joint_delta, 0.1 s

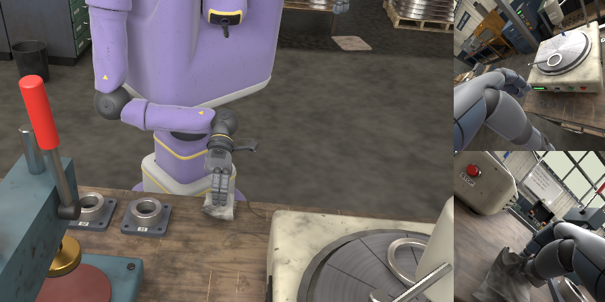R joints 8 14 -41 97 -56 -90 89, 440 -242 43, 36 -39 -85, 56 -63 53, 0, tips 16 33 107, 26 44 107, 7 44 107. L joints 99 -1 -62 85 55 -112 72, 476 -45 477, -1 0 -100, -100 0 1, 83, tips 17 11 104, 26 -92 107, 7 -92 107. Torso joints 451. Camera 1016 -769 718, -60 56 -57, 65 76 6

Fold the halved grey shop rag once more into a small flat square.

R496491480462455500538500t505537480i500477484m500486492
